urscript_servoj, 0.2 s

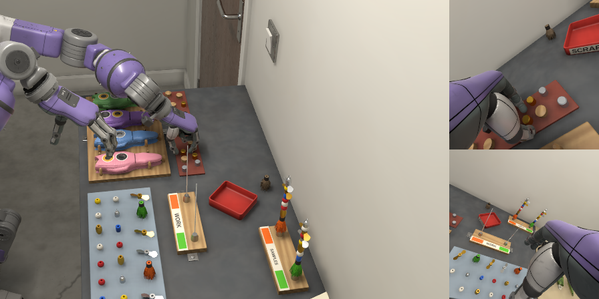R joints 129 59 -61 107 -103 98 -137, 521 -254 302, 0 0 -100, 100 0 0, 96, tips 15 -12 123, 21 106 124, 4 106 125, -13 107 122. L joints 103 17 -74 67 37 -77 66, 690 72 25, 0 0 -100, -96 -26 0, 14, tips 15 -27 124, 15 -67 125, 7 -44 74, -10 -40 66. Torso joints 379. Base. Camera 828 -1165 1088, -2 76 -65, 100 7 6
servoj([2.2454, 1.0226, -1.0621, 1.8627, -1.7927, 1.7121, -2.3825]) # right
rq_move(0) # right
set_thumb([0.015, -0.012, 0.123]) # right
set_index([0.021, 0.106, 0.124]) # right
set_middle([0.004, 0.106, 0.125]) # right
set_ring([-0.013, 0.107, 0.122]) # right
servoj([1.8005, 0.2886, -1.2850, 1.1759, 0.6532, -1.3496, 1.1473]) # left
rq_move(219) # left
set_thumb([0.015, -0.027, 0.124]) # left
set_index([0.015, -0.067, 0.125]) # left
set_middle([0.007, -0.044, 0.074]) # left
set_ring([-0.010, -0.040, 0.066]) # left
set_torso([0.379])
set_base([0.000, 0.000, 0.0000])

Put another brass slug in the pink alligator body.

servoj([1.7998, 0.2890, -1.2857, 1.1771, 0.6517, -1.3489, 1.1481]) # left
rq_move(232) # left
set_thumb([0.015, -0.032, 0.124]) # left
set_index([0.015, -0.063, 0.125]) # left
set_ring([-0.010, -0.040, 0.065]) # left
set_base([0.000, 0.000, -0.0001])
